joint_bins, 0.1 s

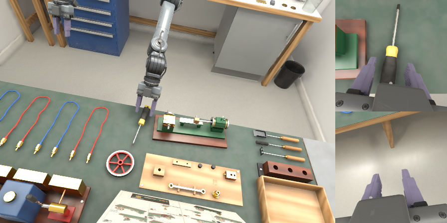R joints -25 11 9 124 -44 -69 45, 358 -280 173, 42 0 -91, 0 -100 0, 40. L joints 15 -11 8 62 7 -42 -20, 607 187 50, 54 -5 -84, -9 -100 0, 55. Torso joints 758. Base. Camera 1140 293 768, -61 -1 -79, -18 98 13

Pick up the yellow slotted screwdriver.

127 130 126 127 132 129 127 108 129 128 128 126 128 129 128 148 129 128 128 128
